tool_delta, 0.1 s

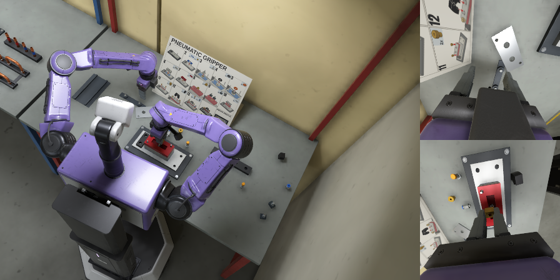R -19 1410 716, 1 100 0, -47 0 -89, 19. L -97 1458 984, 0 100 -1, -50 -1 -87, 66. Base. Camera 1547, 12 88 45, 99 -13 0

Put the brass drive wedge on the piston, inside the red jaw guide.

R494506517500499503481 L484483505501500500500 B500500500
